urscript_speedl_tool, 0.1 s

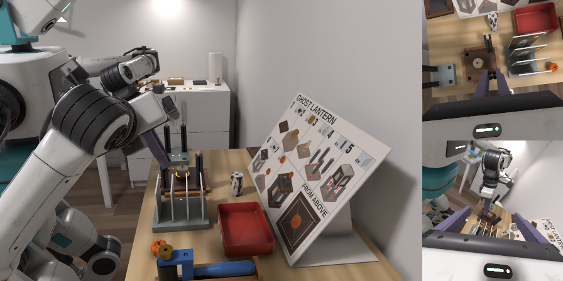R -138 202 525, -3 40 92, 89 -41 21, 128. L -131 365 696, 39 92 3, 9 0 -100, 19. Camera 469, 0 40 92, 100 0 0

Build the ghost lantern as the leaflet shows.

speedl(in_tool([0.000, 0.000, 0.000, 0.00, 0.00, 0.00]), a=5) # right
rq_move(0) # right
speedl(in_tool([-0.001, 0.000, 0.006, 0.00, 0.00, 0.00]), a=5) # left
rq_move(255) # left
